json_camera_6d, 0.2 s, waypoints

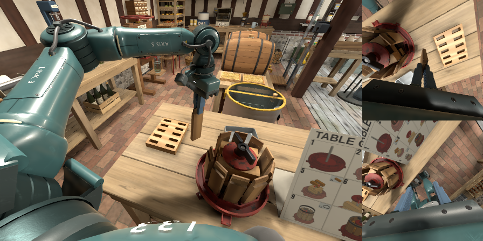R 347 104 128, 1 77 64, 56 52 -64, 52. L 59 -38 481, 0 77 64, -53 -54 65, 7. Base. Head 29 40. Camera 531, 0 -76 -64
{"right": {"position": [0.347, 0.104, 0.128], "rotation": [0.829, -0.359, 0.429, 0.560, 0.524, -0.642], "gripper": 0.052}, "left": {"position": [0.059, -0.038, 0.481], "rotation": [-0.845, 0.344, -0.410, -0.535, -0.539, 0.651], "gripper": 0.007}, "base": [0.000, 0.000, 0.000], "head": [0.498, 0.701]}

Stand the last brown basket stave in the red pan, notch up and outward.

{"right": {"position": [0.347, 0.103, 0.129], "rotation": [0.825, -0.361, 0.436, 0.566, 0.521, -0.639], "gripper": 0.052}, "left": {"position": [0.097, 0.018, 0.455], "rotation": [-0.650, 0.494, -0.577, -0.760, -0.411, 0.504], "gripper": 0.000}, "base": [0.000, 0.000, 0.000], "head": [0.494, 0.700]}
